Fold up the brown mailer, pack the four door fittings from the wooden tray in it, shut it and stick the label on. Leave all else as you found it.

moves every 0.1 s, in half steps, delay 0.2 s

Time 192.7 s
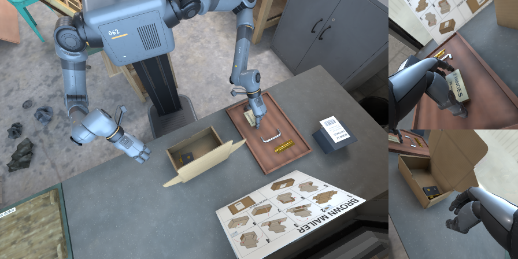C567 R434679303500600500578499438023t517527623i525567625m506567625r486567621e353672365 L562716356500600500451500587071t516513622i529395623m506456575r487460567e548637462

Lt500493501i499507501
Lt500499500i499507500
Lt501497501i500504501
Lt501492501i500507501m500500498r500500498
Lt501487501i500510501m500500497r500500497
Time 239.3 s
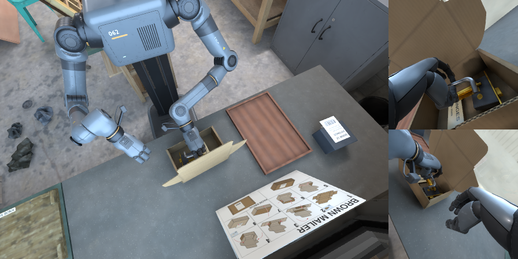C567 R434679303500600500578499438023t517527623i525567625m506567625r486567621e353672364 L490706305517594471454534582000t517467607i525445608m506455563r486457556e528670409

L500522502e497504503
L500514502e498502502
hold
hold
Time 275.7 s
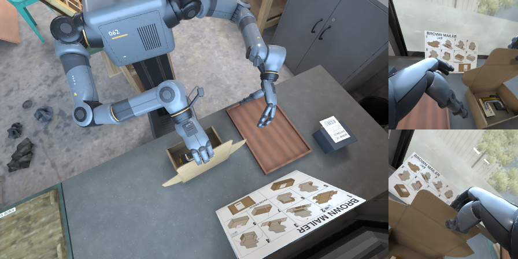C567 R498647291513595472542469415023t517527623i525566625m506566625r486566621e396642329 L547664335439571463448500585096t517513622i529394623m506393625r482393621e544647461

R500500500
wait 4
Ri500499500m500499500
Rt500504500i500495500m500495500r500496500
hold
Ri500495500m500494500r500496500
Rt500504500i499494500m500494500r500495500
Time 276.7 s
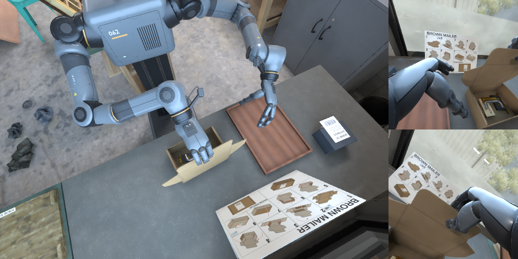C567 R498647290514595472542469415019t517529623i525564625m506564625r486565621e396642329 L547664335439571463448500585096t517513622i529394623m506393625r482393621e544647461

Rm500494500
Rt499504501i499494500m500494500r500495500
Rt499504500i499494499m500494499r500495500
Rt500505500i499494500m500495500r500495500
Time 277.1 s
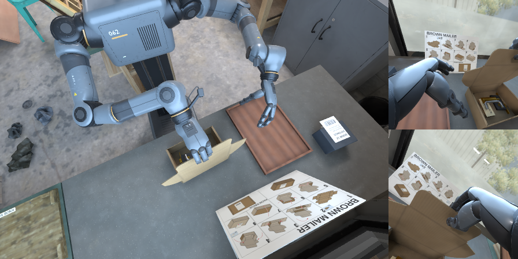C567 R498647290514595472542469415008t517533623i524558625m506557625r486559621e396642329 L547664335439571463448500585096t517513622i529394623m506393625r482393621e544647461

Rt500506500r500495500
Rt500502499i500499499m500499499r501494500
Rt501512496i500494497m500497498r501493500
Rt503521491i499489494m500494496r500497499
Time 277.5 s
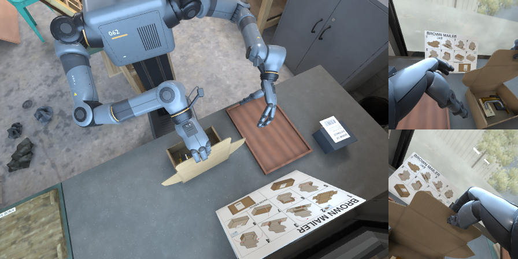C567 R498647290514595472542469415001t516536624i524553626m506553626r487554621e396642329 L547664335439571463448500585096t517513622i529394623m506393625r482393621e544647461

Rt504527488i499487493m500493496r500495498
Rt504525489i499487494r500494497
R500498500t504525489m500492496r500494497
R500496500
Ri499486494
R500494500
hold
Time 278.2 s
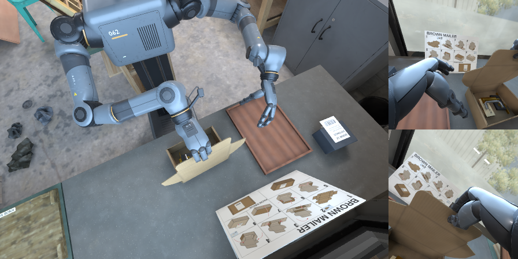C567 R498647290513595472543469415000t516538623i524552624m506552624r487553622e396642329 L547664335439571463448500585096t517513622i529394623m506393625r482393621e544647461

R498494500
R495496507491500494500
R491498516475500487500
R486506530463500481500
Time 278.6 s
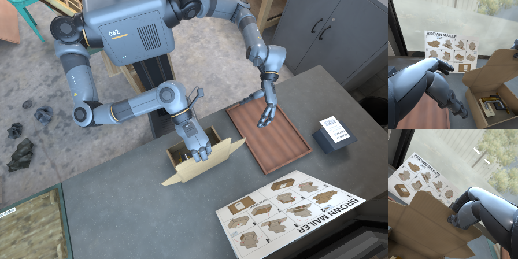C567 R498646290514595472542468415000t516538623i524552624m506552624r487552621e396642329 L547664335439571463448500585096t517513622i529394623m506393625r482393621e544647461

R480512543454500475500e448538515
R477520548451500473500e447536519
R479528545452500475500e456534522
R483538536454500475500e466532522
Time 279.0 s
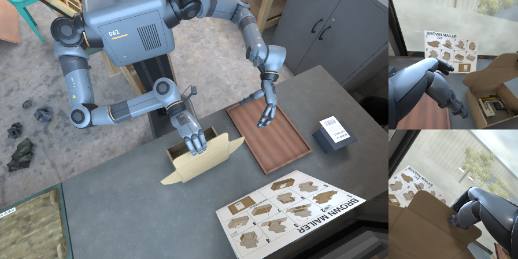C567 R495648296527579445535439429000t516538623i524552624m506552624r487553622e387648332 L547664335439571463448500585096t517513622i529394623m506393625r482393621e544647461

R487550527456500477500e476528519
R494560520463500481500e489522517
R498568511473500487500t504522491i499486494m500492496
R501558504486500493500t502511496i499493497m500496498r500497499
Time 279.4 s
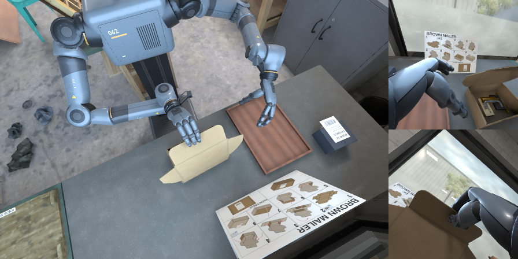C567 R491653304539548422522412457000t516539623i524553625m506553624r487553622e379655336 L546664336440571463448500585096t517513622i529394623m506393625r482393621e544647461

R502540502t500501500i500501500m500501500r500502501
R502526502t500500499i500502500r500503501
R504520499504500501500t500500499i500502500m500502500r500504501
R503520497505500503500t500499499i500502500m500502500r500503500
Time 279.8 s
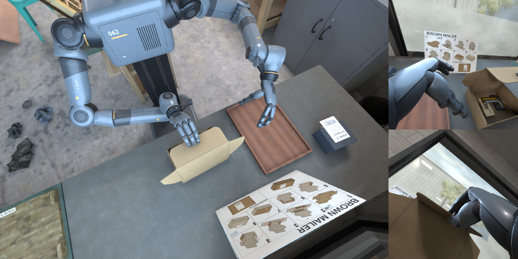C567 R490661305541538417517407466001t516536624i524554625m506554624r487553621e378658339 L547664335439571463448500585096t517513622i529394623m506393625r482393621e544647461

R503520497t500500499i500500499m500501500
R503520497505502503500t501494500i501507500m500507500r499508499
R503520497507502503500t501487500i501514499m500511499r499511499
R503522497509500504500t501484501i502517499m500514499r499509499
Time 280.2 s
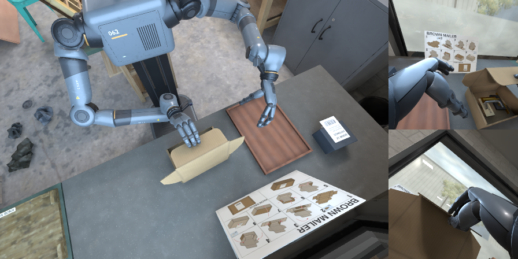C567 R490664306541539418518408465007t516535623i524557625m506558625r487557622e378659339 L547664335440571463448500585096t517513622i529394623m506393625r482393621e544647461

R503522495509500504500t500491500i501515498m500513498r499510500
R501522496507500505500t500498501m500509499
R501524494509500504500t500500501i500501500m500506499r500504500
R502526491511502506500t500497501i500499502m500506500r500504499
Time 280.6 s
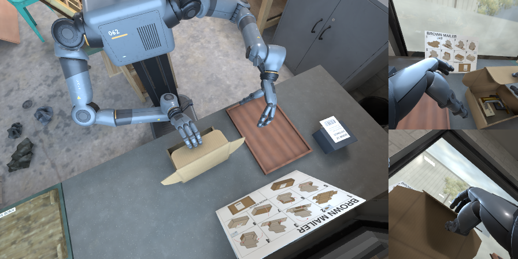C567 R490668306540544420520410461038t517521623i526575623m506575624r485572621e378660340 L547664335440571463448500585096t517513622i529394623m506393625r482393621e544647461

R504526489511502506500t500497500m500501501r500503499e504500499
R508530480512500508500t500496500i500500501m500501501r500504499
R512534471512500508500i500498500m500498501r500502500
R511528473511502506500m500496501r500500501
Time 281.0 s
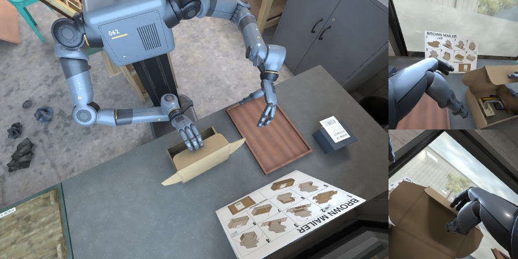C567 R491673305539550423522413455044t517519624i526579625m506581624r485577620e378661341 L547664335440571463448500585096t517513622i529394623m506393625r482393621e544647461

R505516485i500497499m500495500
Rm500494500
Rm500494500r500499500
Ri500501500m500494499
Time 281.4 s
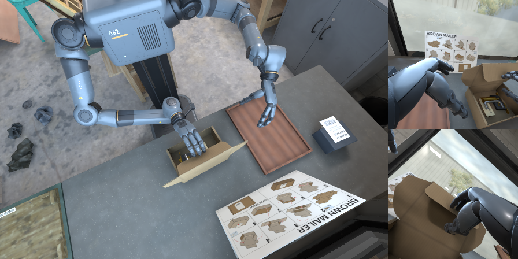C567 R493677302537555425524417451045t516517624i526576625m506581625r485578621e380661341 L547664335439571463448500585096t517513622i529394623m506393625r482393621e544647461

hold
hold
Rm500497500
R493492506
R485470524t500501499r500499500
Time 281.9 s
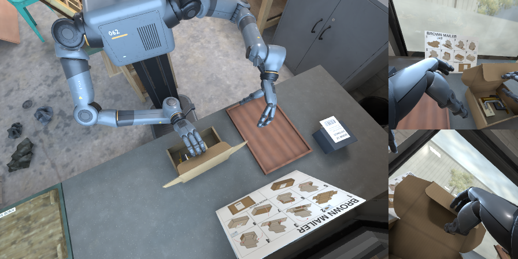C567 R492677302537555426525417450043t516517624i526577624m506576624r485577621e380661341 L547664335439571463448500585096t517513622i529394623m506393625r482393621e544647461

R483450528505500503500t500503499i500499500m500499500r500498500e485494495
R488436519509500506500t501508499i500497500m500499500r500495500e492486490
R491432514514502507500t501508499i500496500r501494500e498486490
R490434519516502507500m500499500r500497500e502490491
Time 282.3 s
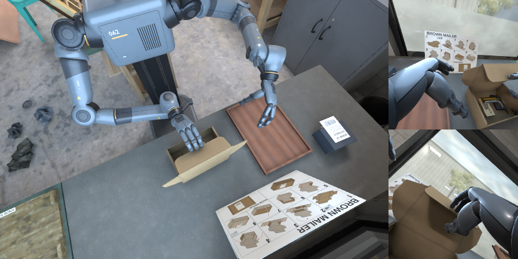C567 R490671306537557427525418449041t517518623i526577624m506575624r485577621e377660341 L547664335439571463448500585096t517513622i529394623m506393625r482393621e544647461

R485436528514500507500t500505500i500496500m500497500
R481440535514500507500t500505500i500496500
R483456528509500506500t499496501i500499500
R493482514
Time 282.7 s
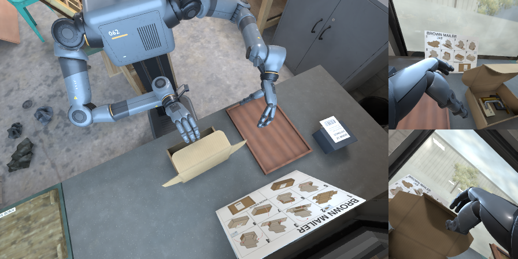C567 R488657311533567434530426440031t518526623i526573624m506574624r485572621e377658339 L547664335439571463448500585096t517513622i529394623m506393625r482393621e544647461

hold
Rt500497500
R500500500
hold
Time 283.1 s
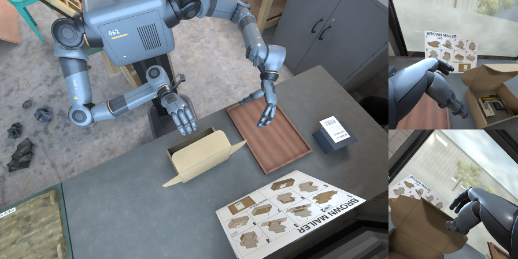C567 R485651315531571437532429437032t517523624i526571624m506572624r485572621e378658339 L547664335439571463448500585096t517513622i529394623m506393625r482393621e544647461

hold
hold
hold
hold
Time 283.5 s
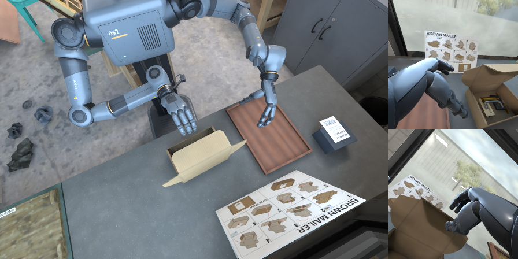C567 R485651315532571437532429437033t517522623i526572624m506572624r485572621e378658339 L547664335439571463448500585096t517513622i529394623m506393625r482393621e544647461

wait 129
R479490486507498496500t500504500i500496500m500496500r500496500 L501500496t500488502i499505501m500506500r501506500
R456482475515496495500t501507499i500498500m500499500e447490499 L502502489t500483502i499511501m500511500r501512500
R446482468519496494500t500502500i500499500m500499500r500498500e437486501 L499500488t500483501i499511501m500512500r501512500
R450484468519496492500t500503500i500499500m500499500r500499500e440488505 L499500488500500498500t500488500i499512500m500512500r501512500
R454486467517496492500t501511498i500494499m500496499e442486508 L501502487t500489500i499512500m500512500r501512500
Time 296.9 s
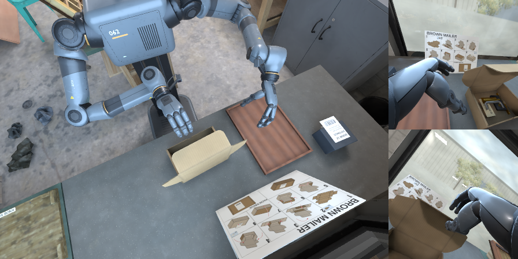C567 R481650313534573441532432434028t517524623i526569624m506569624r485570621e372657339 L547665334439570463448500585088t517503624i528400625m506398625r483399621e544647460

R458488466517496494500t500501500i500499500m500499500 L504502489t500487500i499512500m500512500r501512500
R460490466517496494500t501509498i500495499m500497499 L502500489498498500500t500484500i499512500m500512500r501512500
R460492466517496492500t499494501i500502501m500501501 L502502489i499512500m500512500r501512500
R462494467517496492500 L501502487t500491500i499512500m500512500r501512500
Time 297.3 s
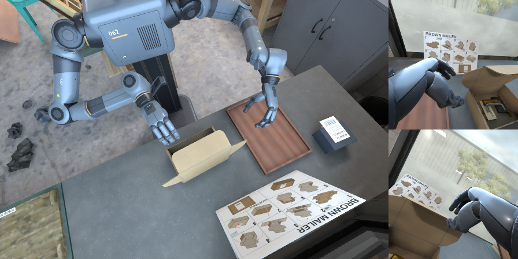C567 R471647306540579453530440426018t518532622i525566624m506567624r485569621e359654340 L548665331440571463448501586058t517488624i527415625m506413625r484414621e545647458

R464496467517496494500 L501500487t500499500i499507500m500511500r501510500
R466496466517496494500 L502502489t500498500i499506500m500505500r500505500
R469498468517496492500e461474510 L502502489t500501500i500501500m500501500r500503500
R471498467517496492500e465474507 L501500487498500498500t501493498i500505499m500501499
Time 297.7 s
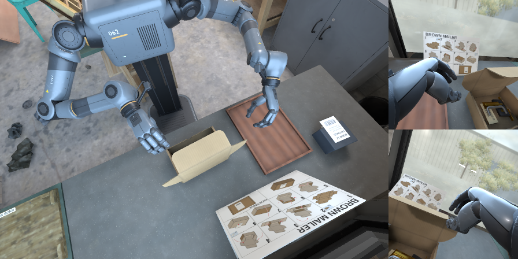C567 R462645299546582465530449419024t517527623i525568625m506568625r485569621e348651343 L548665329440571462447501585032t517476624i526429625m506428625r485429621e546647456

R473500467517496494500 L502500489t500499500i500501500m500502500
R475500467517496494500 L502502489t500494498i500505499m500503499
R477500468517496494500 L501502487t501488497i499508498m500504499
R479504468517496492500 L501502487t500501500i500499500m500501500
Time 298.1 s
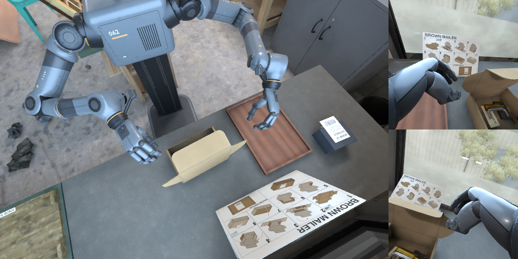C567 R456645292551583478530459414025t517526623i525568625m506568625r485569621e340645345 L548666326440571462448502585025t517473623i525433624m506430624r485431621e547648454

R480510465517496492500 L502500489
R482516465519496494500 L502500489t499508502
R484518463517496494500 L502502489
R487524460517496492500 L501502487
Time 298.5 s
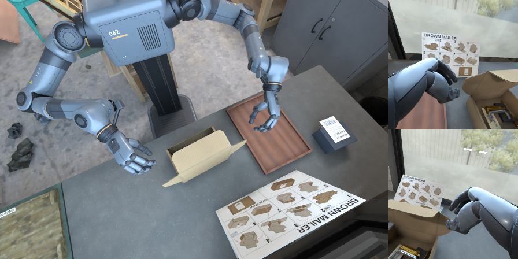C567 R452646285557582491531469410025t517526623i525568625m506568625r485569621e336641346 L549666324440571462448502585021t517470622i525434624m506433624r485431621e548648451

R489530459517496492500 L501502487
R489534459517496494500 L502502489498500498500
R491536457517496494500 L502500489
R495538458517496494500 L502500489
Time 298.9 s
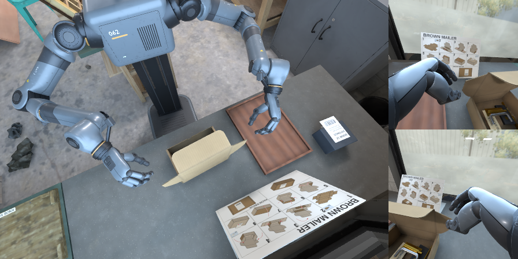C567 R449651277561579505533480408025t517526623i525568625m506568625r485569621e336638345 L549666321441571462448502585026t517474623i525432624m506432624r485431621e548648449

R497542458517496494500 L501502487500498500500
R499544455517496492500 L501502487
R502542459515496495500 L502502489
R501526477509498496500 L501502494
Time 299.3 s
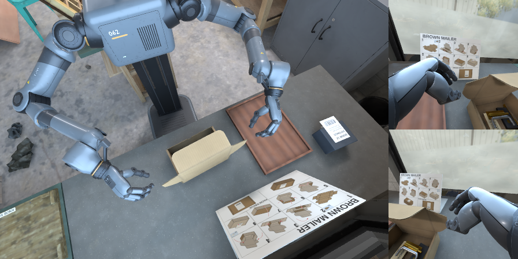C567 R448660268565574518536491407025t517526623i525568625m506568625r485569621e339638342 L550667318441571461447503585026t517474623i525432624m506432624r485431621e548649446

hold
R498500500
hold
R502504502 L498502498
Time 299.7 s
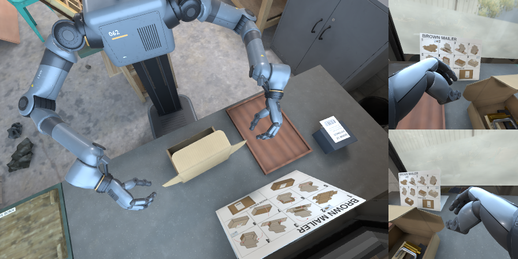C567 R448666263567570525538496408025t517526623i525568625m506568625r485569621e343639339 L550667317441571460447503585026t517474623i525432624m506432624r485431621e549649445

R515524505 L486524491
R531542510 L474544483
R540540514 L465542479
R543526518i500499500m500499500r500498500 L461528478t500499500i500502500m500501500r500502500
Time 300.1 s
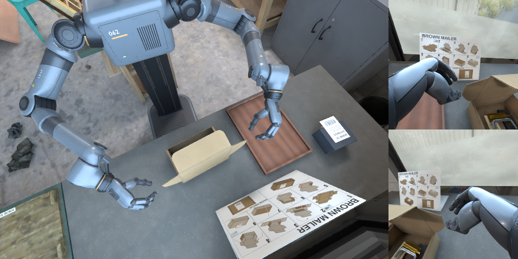C567 R449667264567570524538496407025t517526623i525568625m506568625r485569621e344640339 L549669316441571460447503585026t517474623i525432624m506432624r485431621e548650444

R546512523t501505499i500497499m500498499 L454512477t500494499
R546502525t500501500i500498500m500498500r500498500 L452502477t500499500
R528500517t501506499i500497499m500498499 L470500486t501494499i500503500m500502500
R509500506t501511497i500494498m500497499 L491500496t501487497i499507498m500504499
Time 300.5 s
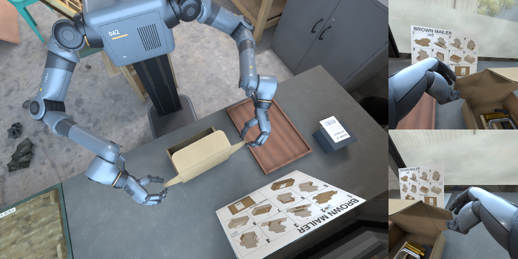C567 R459674267567570524537497407024t517527623i525567625m506567625r486567621e350645339 L540676311441571460447503585024t517473623i525433624m506433624r486433621e546655441

Rt500499500i500501500m500500501 Lt500498500i500502500m500501500
Rt499496501m500501501 Lt499505501i500498500m500499500
Lm500498501
hold
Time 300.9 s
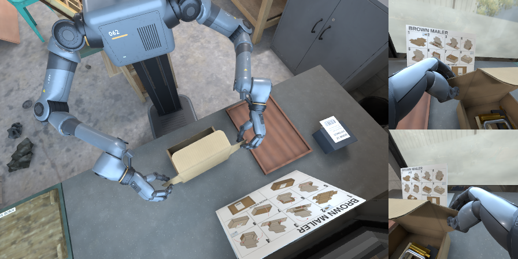C567 R462674269567570524537496407012t518535621i525562623m506565624r486567621e351647339 L536676309441571460447503585010t518463621i525438623m506436624r486433621e545657439

R498500498
hold
R498498500
hold
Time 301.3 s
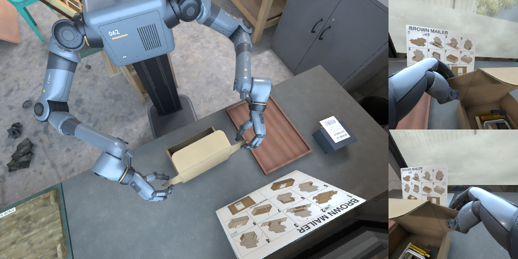C567 R462674269567570524537496407021t517528623i525566624m506566625r486567621e351647339 L536676309441570460447503585022t516472623i525434624m506434625r486433621e545657439

hold
hold
R500500500500502500500t500504500i500496500m500494499r500495500 L500500500500498500500t500495501i500503501m500505500r500505500
R500500500500504500500 L500500500500496500500
R500500500500504500500i500496500m500495500r500494500 L498500500500494500500t500495500i500504500m500506500r500505500
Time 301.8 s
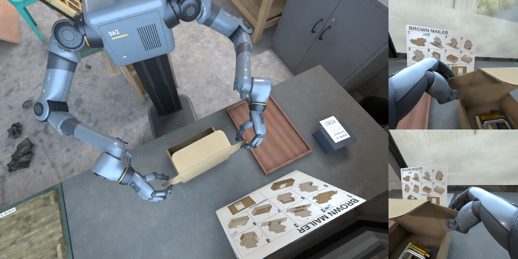C567 R462674269567570524537496407021t517528623i525566624m506566625r486567621e351647339 L536676309441571460447503585022t516472623i525434624m506434625r486433621e545657439

R500498502500506500500t500503500i500496500m500496500r501494500 L498500500500494500500t500494500i499507500m500506500r500505500
R500498502500506500500t500503500i500496500m500496500r500494500 L500500500500494500500t500494500m500506500r500505500
R500500500500506500500t500503500i500496500m500495500r501494500 L500500500498494500500i499506500m500506500r500505500
R500502500500506500500t500503500i500496500m500495500r501494500 L498500500498494500500t500494499i499507499m500506499r500505500
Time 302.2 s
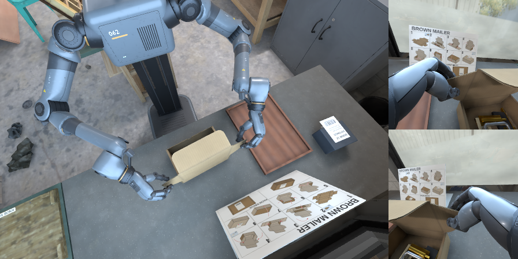C567 R462674269568570522534496406012t517532623i525562624m506560625r486560621e351648339 L536676309443571458444503582011t516467624i525439625m506440625r486439621e544658439

Rt500503500i500496500m500495500e498500502 L498498500500496500500t501497499i500503499m500501499r501507500
R500500500500502500500t500499500i500495500m500495500r500499499 Lt502488495i500506497m500503498r500503499
R500500502500506500500i500495500r500500499 L498500500500494500500t503478491i499509496m500505497r500504498
R498500511502524500500t500501500i500499500m500500499r500498499 L493502508500476502500t504474488i499512494m500507496r500505498
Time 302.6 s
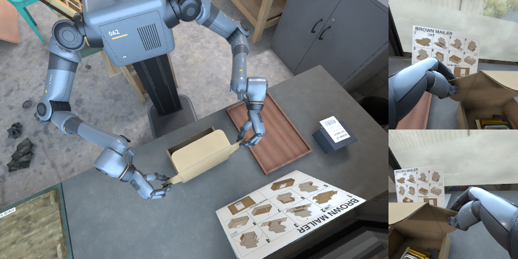C567 R462674269568570519530496405004t517535623i524557625m506554624r487554622e351649340 L536676309445570455440504580001t516462624i524446625m506445625r487445621e542660440

R496500521502542498500t501512497i500496498m500498499r500499499 L487502517500456502500i499512495r500504498
R494498530499552496500t502521493i499492496m500495497r500498499 L481502525500446502500t504476489
R495498536501554496500t503525489i499489494m500492496r500496498e532572555 L477502525498444502500m500506497r500505498
R500498541502556498500t504523490i499490495e541562551 L470504525498444502500m500507497
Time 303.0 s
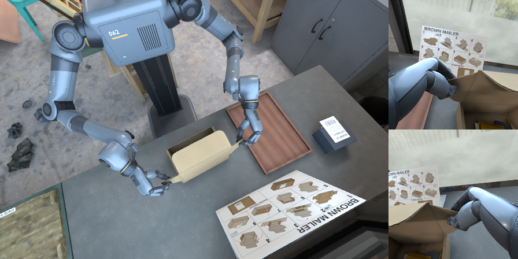C567 R462674270571570507513497401001t517535623i524553624m506553624r487554621e352656345 L535676310453570447427503569000t516460623i524447624m506445624r487445621e535667441

R506496548502556498500t504523490i499490495m500491495e553556548 L459504527500444502500
R513496552501548496500e555546539 L452504522500452502500
R521496551499538496500t503517494i499492497m500493497r500496498e553534528 L448502513498464502500t503482493i499509496m500505498r500503499
R528494543500524498500t501506498i500497499m500498499r500501500 L450502504498478502500t501494498i500504498m500501499r500499500
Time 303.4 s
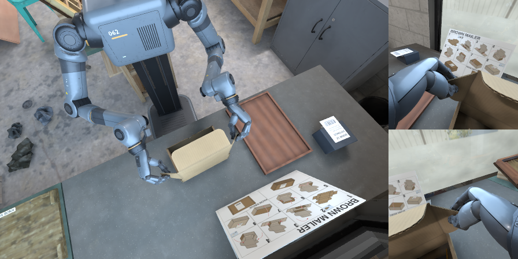C567 R461675278568570478472498404000t516538623i524552623m506553624r487555621e361670357 L530676316478569431406503533000t516460623i524446624m506445624r487445621e515679440

R530496537500512498500t500499500i500499500m500501501r500504501 L454502497500488502500t499501500i500501499m500499500r500496501
R529496531500502498500t499499500i500499499m500503501r500505502 L460502494t499502500i500502499m500497500r500495501
R528498525500496500500t499499500i500499499m500504501r500504501 L463502491500504500500t498502499i500502499m500496500r500496501
R527496521500494500500t499499499i500498498m500504500r500504500 L467504491t499501500i500503499m500496501r500496500
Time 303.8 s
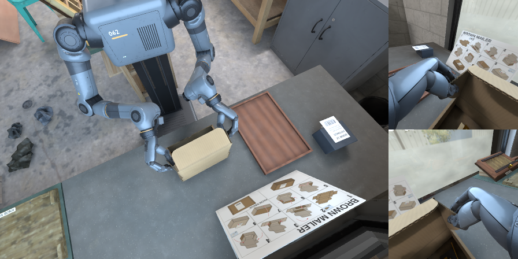C567 R465675287563569464452498412000t517537623i524555625m506552624r487554620e370676361 L521676317492568427401502513000t518461623i524442625m506446624r487446621e504684436

R524496515t499497499i500498498m500507500r499506500 L473504489502506500500t499503499i500502498m500495500r499494500
R519498510t499497500i500496498m500507500 L482504492t499503500m500496501r500496500
R511498506500494498500t499497500i500495498m500505500 Lt498503499
Rt499498500i499493497 Li499509498
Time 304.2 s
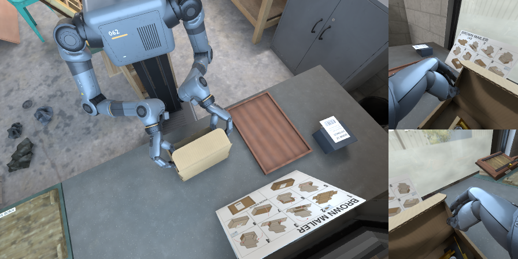C567 R469675290563569464453498412012t517532623i525565626m506557625r486559621e373676362 L515675316492568428401503513013t518467624i525433626m506441624r486440621e501684434

R507496505500496500500 Li499510497m500499500
Ri499492497 Li499511497
Rt500506499i500494499m500499500r500496500 Lt500495499i499507498m500502499r500504500
Rt501509498m500498499r500495500 Lt501492498r500505500
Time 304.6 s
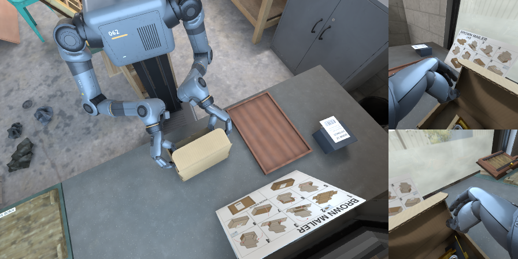C567 R469675291564569465453498412019t517528624i525566625m506562625r486562621e374677362 L514676316492569428401503514019t517471623i525432625m506439625r486438621e501684434

R502496502 L496502501500506502500t501491498i499507498
R490498500500492500500t500504499i500495499m500501500r500500499 L508504509500510502500t500495499i499507498m500499500r500500499
R475498497500488500500t500498501i500497499m500504501r499506500e457492499 L523504520500514500500t500502501i500504499m500495501r499494500e528490535
R461500492500484500500t500491501i500503499m500509501r499512500 L534502526500518498500t499509501i500498500m500490501r499491500
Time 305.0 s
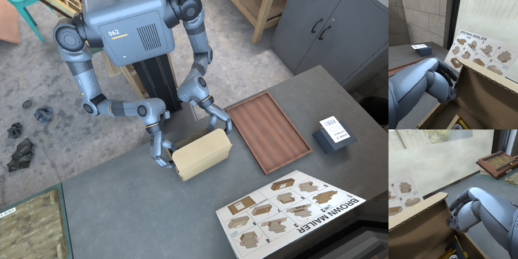C567 R469675291564569465454498411015t517532623i525567625m506560624r486558621e374677362 L514676316491568428401502515016t517468623i525431625m506440624r486442621e501684434

R454500485498482500500t500490501i501505500m500508500 L540500526502520498500i500495500r499490500
R451500482498480500500i501506500r499507500 L545500527502522500500t500507500i500495500r499493500
R453502479500476500500t500498500i500501500m500501500r500502500 L545502527500524500500t500502500i500499500m500499500r500497500
R458506476501472496500t500495500i500505500m500505500r500505500 L545506521495526503500t500506500i500495500m500495500r499494500e545466556
